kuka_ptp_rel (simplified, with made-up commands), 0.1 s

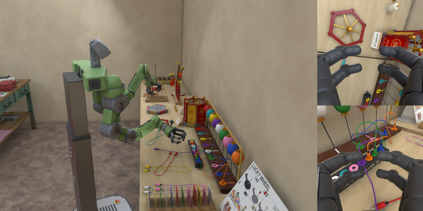R joints -29 -16 59 52 69 113 -40, 545 -217 126, 44 -85 -28, -89 -45 -3, 21, tips 18 -18 130, 18 18 130, -18 18 131, -18 -19 131. L joints 17 5 75 61 126 140 -75, 597 357 298, 49 16 -86, 87 -11 48, 28, tips 18 22 131, 18 -22 131, -18 -22 131, -18 22 131. Torso joints 641. Base. Camera -333 -1738 1019, 39 85 -34, 91 -42 0

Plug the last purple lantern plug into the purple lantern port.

R: PTP_REL {A1 0.24, A2 -1.76, A3 4.35, A4 0.83, A5 3.76, A6 6.47, A7 -7.26}
R: GRIP(21.0)
L: GRIP(28.5)
